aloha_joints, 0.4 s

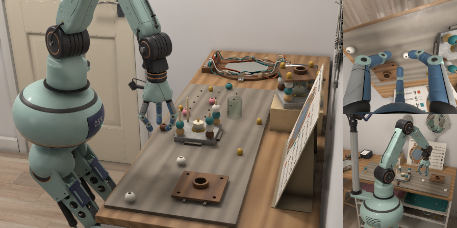R joints 31 21 111 7 41 -82, 373 -231 934, 0 1 -100, 70 71 0, 44, tips 0 -30 146, 26 15 146, -26 15 146. Torso joints 268. Base. Camera 832 -1617 1640, -26 87 -42, 96 27 -3
[0.543, 0.372, 1.942, 0.123, 0.714, -1.428, 0.31, 0.000, -0.030, 0.146, 0.026, 0.015, 0.146, -0.026, 0.015, 0.146, 0.268, 0.000, 0.000, 0.000]

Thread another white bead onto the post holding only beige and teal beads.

[0.709, 0.521, 1.780, 0.138, 0.742, -1.495, 0.31, 0.000, -0.030, 0.146, 0.026, 0.015, 0.146, -0.026, 0.015, 0.146, 0.268, 0.000, 0.000, 0.000]
